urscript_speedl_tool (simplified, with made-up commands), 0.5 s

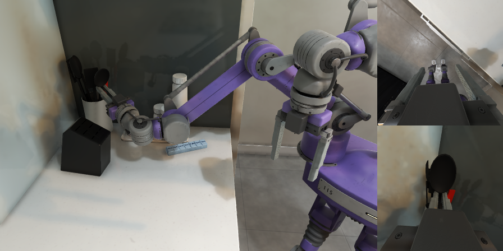R -292 415 906, -64 -24 73, 76 -8 65, 9. L 223 395 484, 0 100 0, -65 0 76, 80. Camera 621, 0 53 85, 100 0 0

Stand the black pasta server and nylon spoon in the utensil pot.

right: speedl(in_tool([-0.062, 0.000, 0.017, -0.02, -0.01, 0.00]), a=5)
right: rq_move(255)
left: speedl(in_tool([0.000, 0.000, 0.000, 0.00, 0.00, 0.00]), a=5)
left: rq_move(0)
